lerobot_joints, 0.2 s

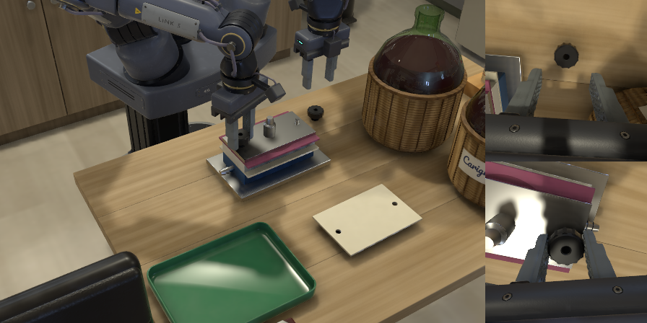R joints 38 37 56 90 -51 78 -158, 493 -270 102, 0 0 -100, 10 -99 0, 35. L joints -29 42 4 84 -21 67 30, 470 -10 108, 0 0 -100, 22 97 0, 50. Torso joints 346. Camera 1163 -922 835, -54 53 -65, 70 71 0
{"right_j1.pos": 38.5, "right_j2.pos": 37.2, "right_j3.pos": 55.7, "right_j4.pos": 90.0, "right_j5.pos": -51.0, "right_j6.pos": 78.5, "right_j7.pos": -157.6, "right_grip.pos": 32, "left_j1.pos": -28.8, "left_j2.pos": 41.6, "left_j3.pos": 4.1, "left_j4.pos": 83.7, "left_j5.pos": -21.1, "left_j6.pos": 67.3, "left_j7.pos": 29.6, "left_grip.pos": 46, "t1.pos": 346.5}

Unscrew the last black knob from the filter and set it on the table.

{"right_j1.pos": 39.3, "right_j2.pos": 38.0, "right_j3.pos": 57.3, "right_j4.pos": 89.9, "right_j5.pos": -52.0, "right_j6.pos": 79.3, "right_j7.pos": -168.0, "right_grip.pos": 45, "left_j1.pos": -28.8, "left_j2.pos": 41.6, "left_j3.pos": 4.2, "left_j4.pos": 83.7, "left_j5.pos": -21.1, "left_j6.pos": 67.3, "left_j7.pos": 29.6, "left_grip.pos": 46, "t1.pos": 346.5}
